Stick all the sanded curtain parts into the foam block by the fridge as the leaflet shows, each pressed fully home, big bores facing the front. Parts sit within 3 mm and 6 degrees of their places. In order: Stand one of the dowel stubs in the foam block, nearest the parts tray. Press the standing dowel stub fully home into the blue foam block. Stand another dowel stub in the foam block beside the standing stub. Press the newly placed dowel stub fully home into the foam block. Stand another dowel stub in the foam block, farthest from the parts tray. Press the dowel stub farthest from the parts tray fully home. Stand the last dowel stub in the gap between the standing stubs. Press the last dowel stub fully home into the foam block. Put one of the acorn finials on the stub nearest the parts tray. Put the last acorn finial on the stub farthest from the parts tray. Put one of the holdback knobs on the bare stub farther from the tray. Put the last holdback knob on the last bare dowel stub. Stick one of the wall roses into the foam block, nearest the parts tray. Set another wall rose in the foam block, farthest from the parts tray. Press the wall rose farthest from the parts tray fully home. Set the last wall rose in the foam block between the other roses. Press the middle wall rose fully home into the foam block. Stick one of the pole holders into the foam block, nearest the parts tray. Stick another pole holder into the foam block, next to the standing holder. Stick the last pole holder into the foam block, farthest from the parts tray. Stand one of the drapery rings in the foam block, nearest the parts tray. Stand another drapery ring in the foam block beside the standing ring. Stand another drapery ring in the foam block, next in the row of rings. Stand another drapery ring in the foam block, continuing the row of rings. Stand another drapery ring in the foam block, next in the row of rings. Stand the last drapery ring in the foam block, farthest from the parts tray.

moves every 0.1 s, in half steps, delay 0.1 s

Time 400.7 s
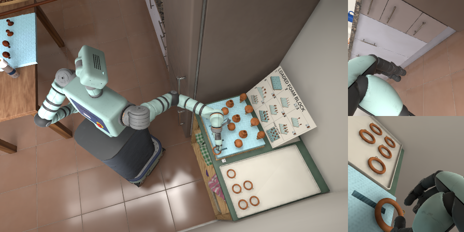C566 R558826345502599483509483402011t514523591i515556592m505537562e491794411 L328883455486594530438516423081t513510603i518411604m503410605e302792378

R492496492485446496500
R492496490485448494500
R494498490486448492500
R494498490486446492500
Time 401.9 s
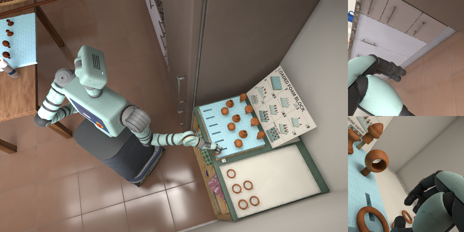C566 R556824339551585487583447480011t514523591i515556592m505537562e451831360 L328883455486594530438516423081t513510603i518411604m503410605e302792378

R495502486502444486500
R495502486502444486500
R497502487504442485500
R499500487507442483500
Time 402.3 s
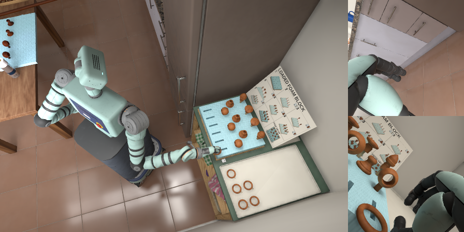C566 R555825337561578510577438515011t514523591i515556592m505537562e441821320 L328883455486594531438516423081t513510603i518411604m503410605e302792378

R500504484508446486500e581274315
R501510480508448488500
R498512483509446488500
R499510487509444488500
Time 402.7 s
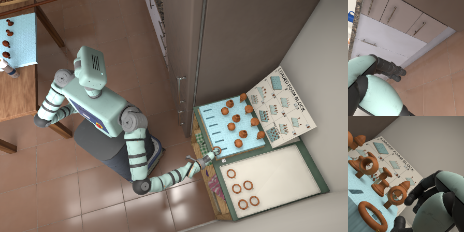C566 R555826334560570539558428539011t514523591i515556592m505537562e456779284 L328883455486594531438516423081t513510603i518411604m503410605e302792378

R501510490511444491500
R502518492510450492500
R502522494508460494500
R501514498505476497500
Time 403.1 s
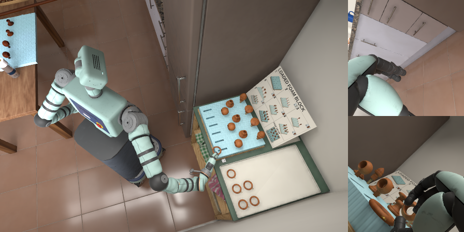C566 R554830332545561565534421551011t514523591i515556592m505537562e476770287 L328883455486594531438516423081t513510603i518411604m503410605e302792378

hold
hold
hold
hold
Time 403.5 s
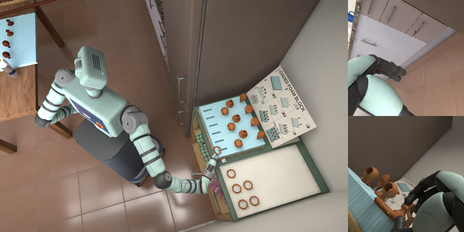C566 R554831332540560569530420552011t514523591i515556592m505537562e481773290 L328883455486594531438516423081t513510603i518411604m503410605e301792378

hold
R503498503
hold
R501498504
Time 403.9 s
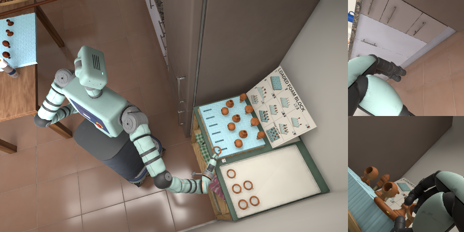C566 R555831332540560569530420552011t514523591i515556592m505537562e481774290 L328883455486594531438516423081t513510603i518411604m503410605e302792378

hold
hold
R505506514
R510514525
R512514526
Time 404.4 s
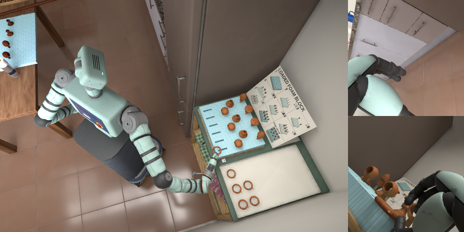C566 R555832333540560569530420552011t514523591i515556592m505537562e481775291 L328883455486594531438516423081t513510603i518411604m503410605e302792378

R511512522
R505506512
hold
hold
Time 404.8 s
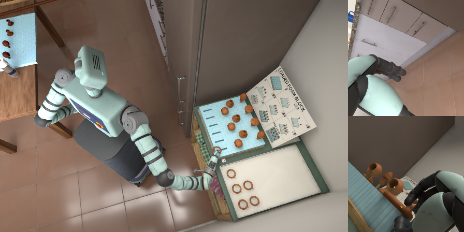C566 R557835337540560569530420552011t514523591i515556592m505537562e483778293 L328883455486594531438516423081t513510603i518411604m503410605e302792378

hold
hold
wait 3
R497496503t500505500i500495500
hold
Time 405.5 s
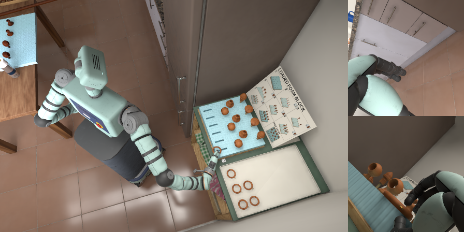C566 R557835337540560569530420552011t514523591i515555592m505537562e483778293 L328883455486594531438516423081t513510603i518411604m503410605e302792378

R499498502i500495500
Ri501494500
hold
Rt501502500i501494500
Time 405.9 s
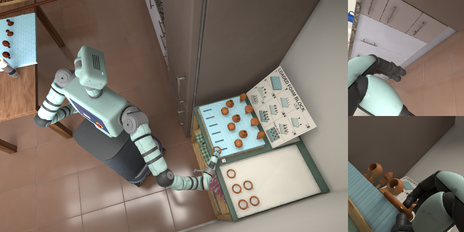C566 R557835337540560569530420552002t514528591i515549592m505537562e483778293 L328883455486594531438516423081t513510603i518411604m503410605e302792378

Rt500503499i500499499
Rt500500499i500498499
Rt500501498i500497498m500500498
Rm500500497
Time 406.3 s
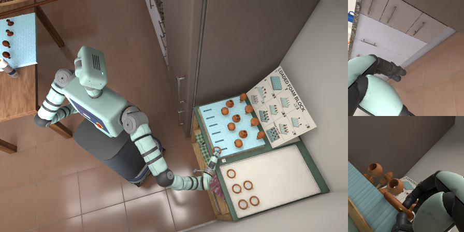C566 R557835337540560569530420552001t514528591i515547592m505537562e483778293 L328883455486594531438516423081t513510603i518411604m503410605e302792378

R499492502t501503499i501496498
R499486502m500500497
R499482502
R499480504m500500497
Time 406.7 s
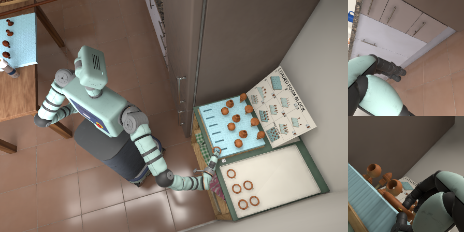C566 R557834337540560569531420552001t515528590i516545592m505537559e483777292 L328883455486594531438516423081t513510603i518411604m503410605e302792378

R499482504
hold
hold
hold
R499472504498498499500
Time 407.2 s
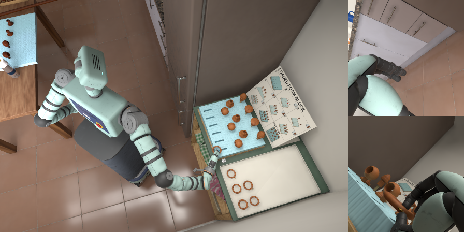C566 R557831337540560569530420552001t515528590i516545592m505537556e482774291 L328883455486594531438516423081t513510603i518411604m503410605e302792378

R498444506498498501500
R497422510497496503500
R493410517495492505500
R490406530490488508500e491420487
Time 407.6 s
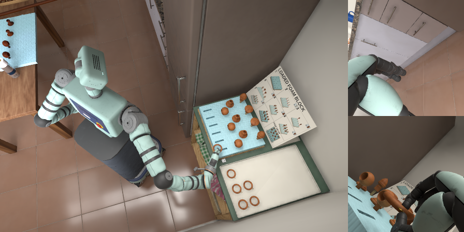C566 R557821338538562568531421554001t515528590i516545592m505537556e482764289 L328883455486594531438516423081t513510603i518411604m503410605e302792378

R487408542485482510500e469458483
R484412552480478511500e460496481
R482418559475474514500e478504490
R479430569469470514500e511490505
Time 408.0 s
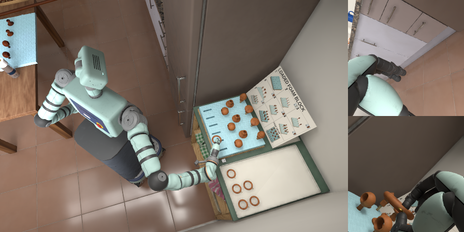C566 R553802346525573564529431567001t515528590i516545592m505537556e477753285 L328883455486594531438516423081t513510603i518411604m503410605e302792378

R477448577463466515500e536480518
R476462582461466514500e549472526
R473476584461466512500e559466535
R472486581461466508500e565462544
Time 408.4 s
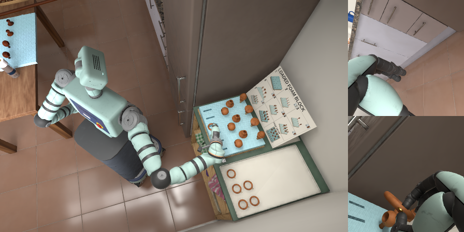C566 R547791362502589545516455588001t515528590i516545592m505537556e483748288 L328883455486594531438516423081t513510603i518411604m503410605e302792378

R472492579461466506500e566462553
R474496572464470503500e560472554
R478496558471476500500e549482549
R487496534485486500500
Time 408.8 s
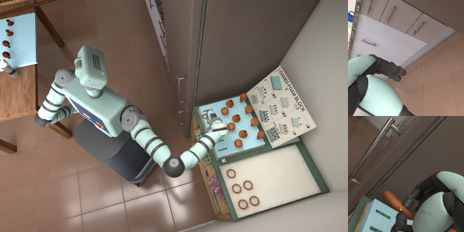C566 R541790377490598516494483598001t515528590i516545592m505537556e497741299 L328883455486594531438516423081t513510603i518411604m503410605e302792378

R495498511496496499500
hold
hold
R499496502
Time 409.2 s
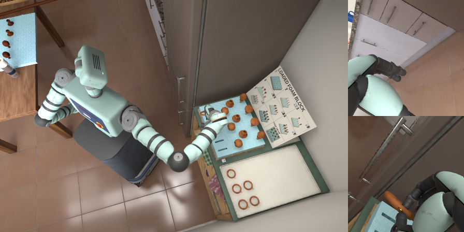C566 R539790381490599508488490599001t515528590i516545592m505537556e501739303 L328883455486594531438516423081t513510603i518411604m503410605e302792378

hold
R501496504
hold
R499496504
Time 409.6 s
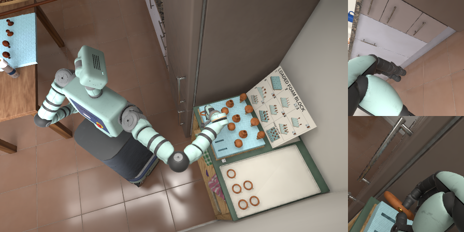C566 R540789381490599509488490599001t515528590i516545592m505537556e501739303 L328883455486594531438516423081t513510603i518411604m503410605e302792378

hold
R499496502
hold
Re501512498
Re502532494
Re504548495
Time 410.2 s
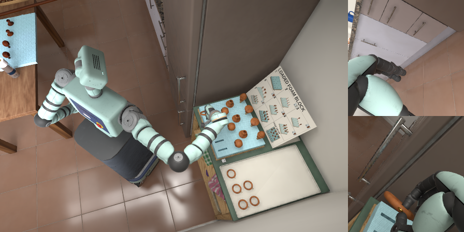C566 R540789382490599509488490599001t515528590i516545592m505537556e501740303 L328883455486594531438516423081t513510603i518411604m503410605e302792378

Re505554497
Re504560499
Re504564501
Re503564505 Le500500500
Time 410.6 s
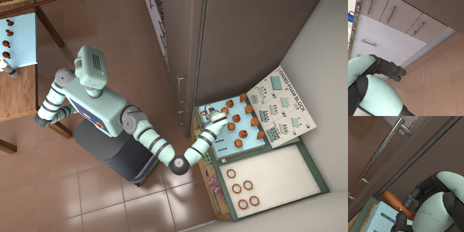C566 R540789381490599509488490599001t515528590i516545592m505537556e501752302 L328883455486594531438516423081t513510603i518411604m503410605e302792378

Re505562512
Re505544512
hold
hold
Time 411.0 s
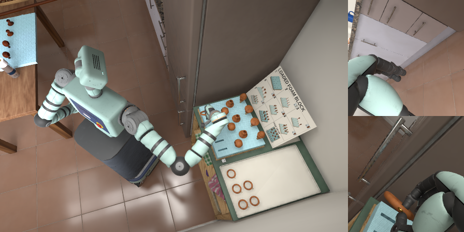C566 R540789381489599509488490599001t515528590i516545592m505537556e502765304 L328883455486594531438516423081t513510603i518411604m503410605e302792378

hold
B501498497
B504493487
B508486473
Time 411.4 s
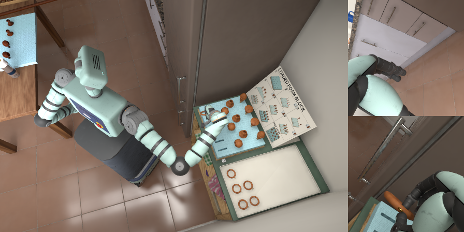C566 R540789381490599509488490599001t515528590i516545592m505537556e502765304 L328883455486594531438516423081t513510603i518411604m503410605e302792378

B512478459
B515471447
B517466439
B519463433
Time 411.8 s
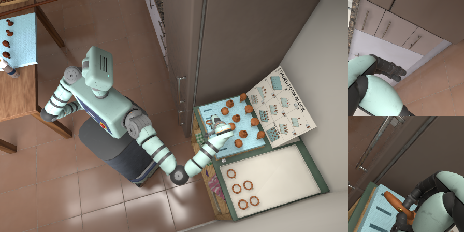C566 R548789363491599509500490600001t515528590i516545592m505537556e502765290 L347883462490594532429516431081t513510603i518411604m503410605e312792388

B520462429
B519462429
B519463433
B517467440
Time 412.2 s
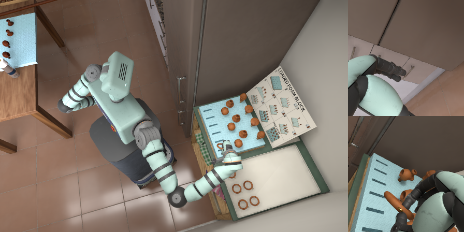C566 R560789327493599511521490597001t515528590i516545592m505537556e498765266 L384883467497594533416516448081t513510603i518411604m503410605e333792402

B514472449
B512478460
B508486473
B503494488
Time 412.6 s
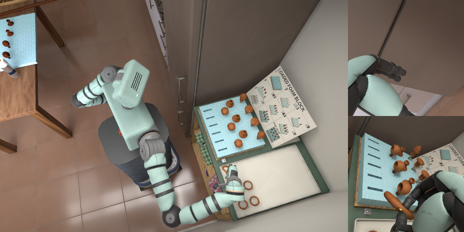C566 R563790299495599513536490593001t515528590i516545592m505537556e492765249 L412883465502594534409516462081t513510603i518411604m503410605e351792410

hold
hold
hold
hold
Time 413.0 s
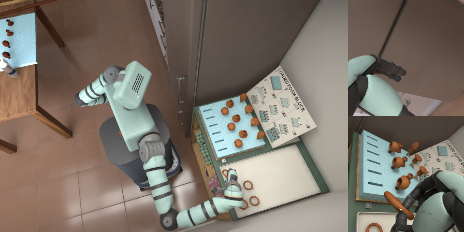C566 R562789296495599512538490592001t515528590i516545592m505537556e491765247 L415883465503594533408516464081t513510603i518411604m503410605e353792411

hold
hold
hold
hold
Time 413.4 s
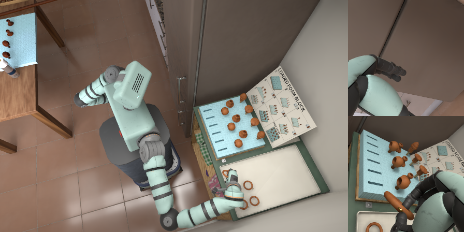C566 R562789295495599513538490592001t515528590i516545592m505537556e491765247 L415883465503594533408516464081t513510603i518411604m503410605e353792410

R503496528489490505500
R510498553480480509500
R512498571472474511500
R511498582468470510500
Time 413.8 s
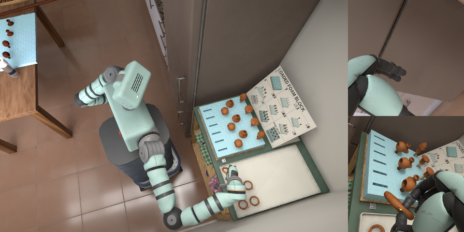C566 R563789301491599504531499595001t515528590i516545592m505537556e497759248 L414883465503594533408516464081t513510603i518411604m503410605e353792410

R507500568471476508500t499504498i500497499m500500499e567404544
R505500542481486505500e544438536
R504500532486488502500e536476526
R504500530488488501500e539506523
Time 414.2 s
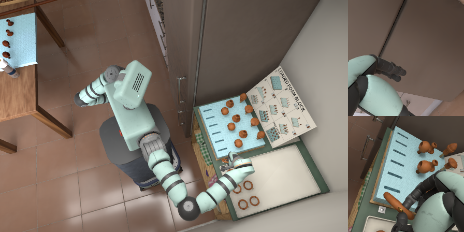C566 R564790313485597481514521597000t514528590i516546592m505537556e511740257 L415883465503594533408516464081t513510603i518411604m503410605e353792410

R505500534486486502500e545536523
R505510552478480504500
R509522574468472502500
R510536586461468500500
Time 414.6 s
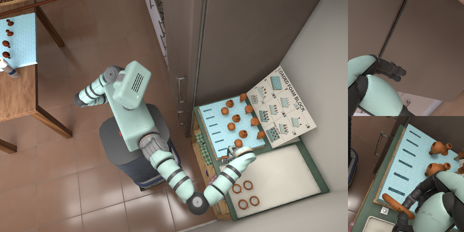C566 R565792321486593467501534594000t514529590i516546592m505537555e523747263 L415883465503594533408516464081t513510603i518411604m503410605e353792410

R508548587462468497500t501503499
R505562573467472494500
R502572555474478494500
R501576535484484496500
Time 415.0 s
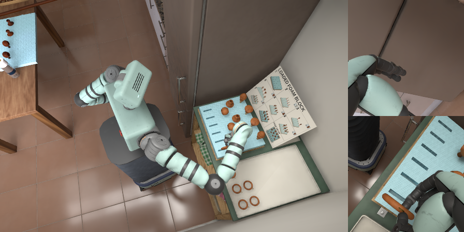C566 R568803338498580440481559578000t514528590i516546592m505537555e540757283 L415883465503594533408516464081t513510603i518411604m503410605e353792410

R499576521491490496500
R498564509
R499546502499498498500
R500524500
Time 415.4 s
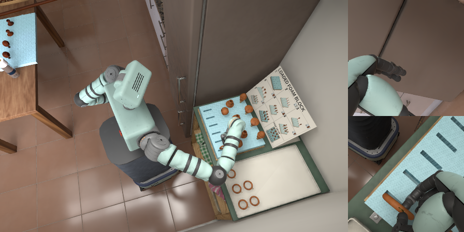C566 R568819343504573432476567571000t514528590i516546592m505537555e544765292 L415883465503594533408516464081t513510603i518411604m503410605e353792410

R498506501
hold
hold
hold
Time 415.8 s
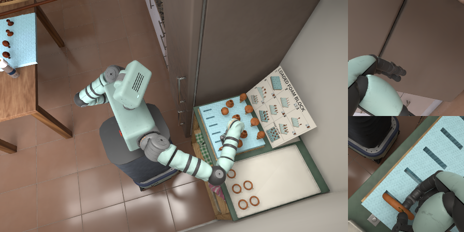C566 R568823343505573432476567570000t514528590i516546592m505537555e544767293 L415883465503594533408516464081t513510603i518411604m503410605e353792410

hold
hold
R497498497
hold
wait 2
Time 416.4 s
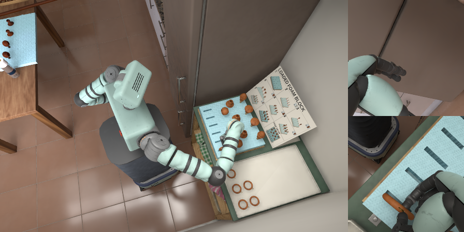C566 R568823343505573432476567571000t514528590i516546592m505537555e543767292 L415883465503594533408516464081t513510603i518411604m503410605e353792410

R500504500509506502500
R504510499513510503500
R502512499508506500500
R498514501504502499500
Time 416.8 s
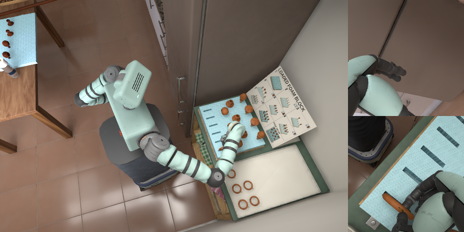C566 R569825343501577437479562575000t514528590i516546592m505537555e542768290 L415883465503594533408516464081t513510603i518411604m503410605e353792410

R498516501
R498516501
R498516499
R498514499t501502500i501496498
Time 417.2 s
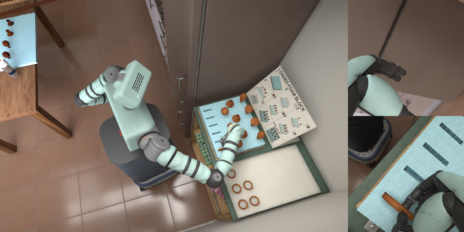C566 R568829343501578437479561576000t514528590i516546592m505537555e542771290 L415883465503594533408516464081t513510603i518411604m503410605e353792410

hold
R498500501
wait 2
Ri500498498
Rt500501500i500499500
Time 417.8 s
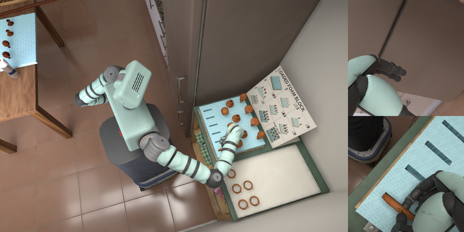C566 R568831343501578437479561576001t514527591i516545592m505537555e541772290 L415883465503594533408516464081t513510603i518411604m503410605e353792410

Rt500499500i500501500
Rt500499500i500501500
Rt500498500i500502500
Rt500497500i500503500
R498496501t500494500i499507500m500500501
Rt500496500i499509500m500500504
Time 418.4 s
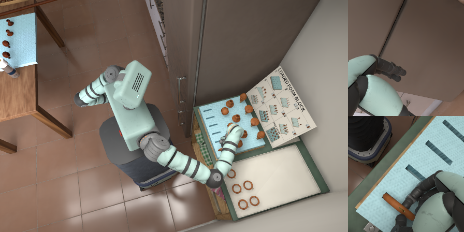C566 R568831343501578437479561576005t514525591i516547592m505537555e541772290 L415883465503594533408516464081t513510603i518411604m503410605e353792410

Rt500499500m500500505
Rt500502500m500500505
hold
Rm500500502
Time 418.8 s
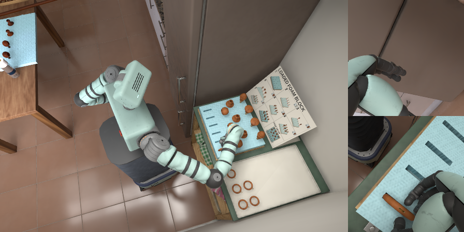C566 R568831343501578437479561576012t514522591i515556592m505537560e541772290 L415883465503594533408516464081t513510603i518411604m503410605e353792410

hold
hold
R498488507
R498474515
R500458515502492501500
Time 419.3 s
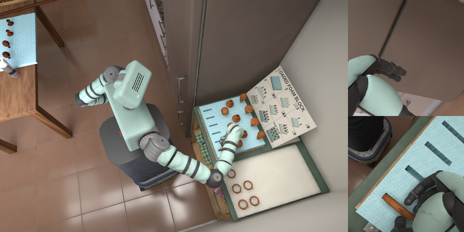C566 R568830343501578437479561576011t514523591i515556592m505536562e541772290 L415883465503594533408516464081t513510603i518411604m503410605e353792410

R500446508506482500500
R504454491513466501500
R509468473516452504500
R511480464518446506500
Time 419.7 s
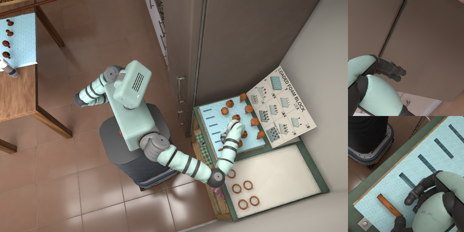C566 R569821345510581443467557575011t514523591i515556592m505537562e542767289 L415883465503594533408516464081t513510603i518411604m503410605e353792410

R511488462519446508500
R511492464515446509500
R513492463515446511500
R513494463514446513500
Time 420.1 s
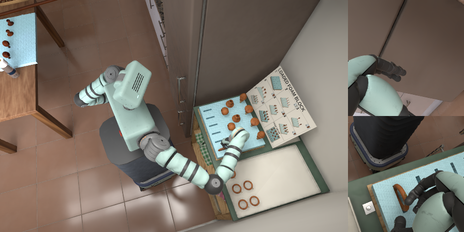C566 R572818337526589462435545561011t514523591i515556592m505537562e539762282 L415883465503594533408516464081t513510603i518411604m503410605e353792410

R513496463512446513500
R514496465510444514500
R516496465508444516500
R516498465506446517500
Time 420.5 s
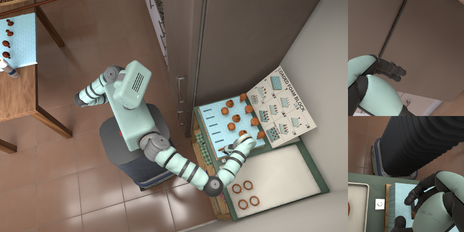C566 R575818330528595483411532532011t514523591i515556592m505537562e538758280 L415883465503594533408516464081t513510603i518411604m503410605e353792410

R514498467506446517500
R514504467505444517500
R516512467501444518500
R517524469499444519500
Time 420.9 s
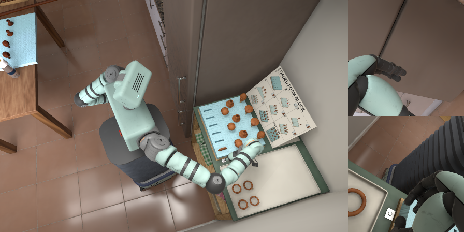C566 R579819322518598499402518493011t514523591i515556592m505537562e540754283 L415883465503594533408516464081t513510603i518411604m503410605e353792410

R517538471496446517500
R516560473495450514500
R511578479495458512500
R505574486496474507500
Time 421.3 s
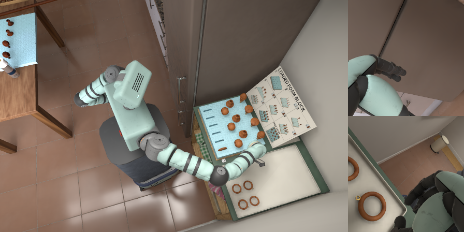C566 R582828315504600502411504455011t514523591i515556592m505537562e545756292 L415883465503594533408516464081t513510603i518411604m503410605e353792410

R502558493499488502500
R499532498
hold
hold
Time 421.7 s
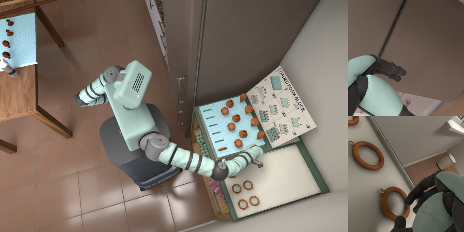C566 R583841313499600501417500444011t514523591i515556592m505537562e546764297 L415883465503594533408516464081t513510603i518411604m503410605e353792410

hold
R498512501498500499500
R498528501497502497500
R500528500
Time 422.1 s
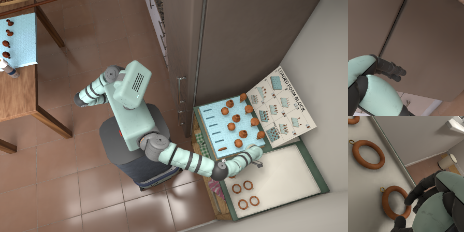C566 R583843313500600500417500444011t514523591i515556592m505537562e546765298 L415883465503594533408516464081t513510603i518411604m503410605e353792410

R500522500
R498512501
R498500501500500500500
hold
